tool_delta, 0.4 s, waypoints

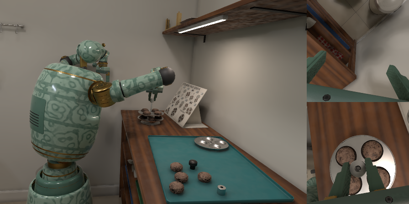R 9 280 1524, -10 87 48, 98 0 20, 26. L -363 209 1661, 0 100 0, -73 0 69, 110. Base. Camera 450, 1 19 98, 100 -6 0

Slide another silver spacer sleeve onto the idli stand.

R493499512500500500495 L500500500 B500500500
